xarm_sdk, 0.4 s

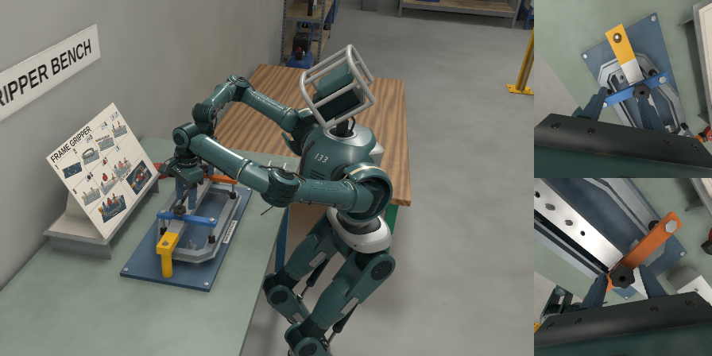R 434 -199 169, -1 0 -100, 44 -90 0, 55. L 552 68 226, 5 3 -100, 36 -93 -1, 55. Base. Camera 779 1351 1086, -30 -80 -51, -95 32 5
right.set_servo_cartesian([434.2, -199.5, 169.1, 180.0, 0.5, 26.1])
right.set_gripper_position(429)
left.set_servo_cartesian([552.3, 67.9, 226.4, -179.3, -3.2, 20.8])
left.set_gripper_position(425)
base.move(0.0, 0.0, 0.0)

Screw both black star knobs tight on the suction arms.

right.set_servo_cartesian([433.9, -199.2, 169.3, 180.0, 0.4, 26.2])
left.set_servo_cartesian([562.3, 27.1, 201.6, -179.3, -0.6, 23.1])
base.move(0.1, 0.2, 0.0)
